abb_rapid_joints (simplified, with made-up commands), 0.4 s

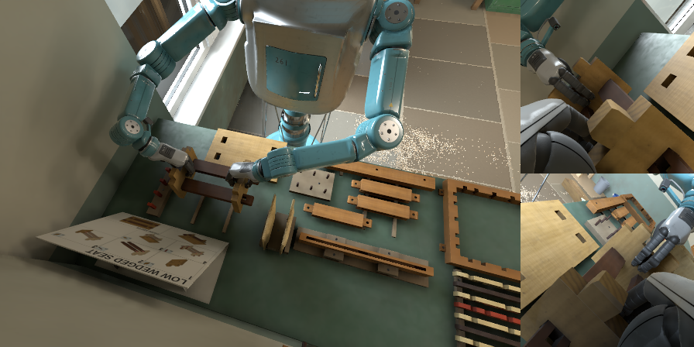R joints 69 42 -59 67 102 -81 -81, 543 -256 124, 7 0 -100, -10 99 0, 15, tips 16 30 125, 21 60 125, 4 60 125. L joints 70 15 -70 78 81 -55 -38, 527 -50 127, 14 -11 -98, -6 99 -12, 15, tips 15 -30 125, 21 -60 125, 4 -60 125. Torso joints 319. Base. Camera 798 152 860, -40 -19 -90, -34 94 -5
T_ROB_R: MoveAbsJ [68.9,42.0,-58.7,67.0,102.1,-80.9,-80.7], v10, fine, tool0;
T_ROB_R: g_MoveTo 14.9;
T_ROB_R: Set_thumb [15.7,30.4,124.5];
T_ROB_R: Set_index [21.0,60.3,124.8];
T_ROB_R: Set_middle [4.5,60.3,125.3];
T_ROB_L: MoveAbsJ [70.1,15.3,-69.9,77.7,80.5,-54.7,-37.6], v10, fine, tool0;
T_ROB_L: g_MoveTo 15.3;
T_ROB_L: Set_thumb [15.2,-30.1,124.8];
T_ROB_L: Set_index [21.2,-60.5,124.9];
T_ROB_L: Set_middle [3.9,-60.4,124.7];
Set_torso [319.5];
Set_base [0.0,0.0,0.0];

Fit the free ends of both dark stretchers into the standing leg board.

T_ROB_R: MoveAbsJ [70.3,39.0,-58.7,59.0,101.5,-82.2,-85.6], v80, fine, tool0;
T_ROB_R: g_MoveTo 0.5;
T_ROB_R: Set_thumb [16.0,47.3,119.5];
T_ROB_R: Set_index [20.5,51.0,121.5];
T_ROB_R: Set_middle [4.6,54.0,122.6];
T_ROB_L: MoveAbsJ [70.2,11.6,-69.5,70.8,81.5,-53.7,-41.9], v80, fine, tool0;
T_ROB_L: g_MoveTo 0.3;
T_ROB_L: Set_thumb [16.6,-48.2,119.2];
T_ROB_L: Set_index [20.6,-54.5,122.7];
T_ROB_L: Set_middle [4.2,-54.3,122.1];
